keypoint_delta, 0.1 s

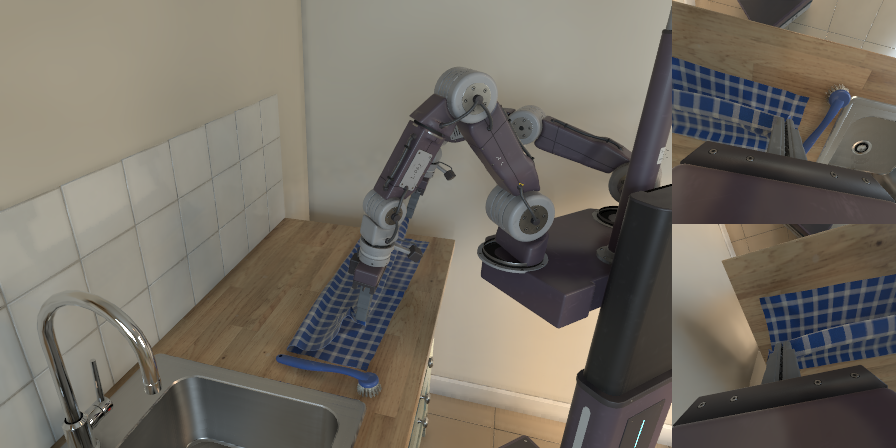R 225 630 1414, -23 97 11, -32 3 -95, 2. L 50 630 880, -15 99 7, -32 2 -95, 3. Camera 744, -1 43 90, 100 1 0

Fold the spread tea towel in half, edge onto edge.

R511519494526504492529505501 L510520499526503482529504490
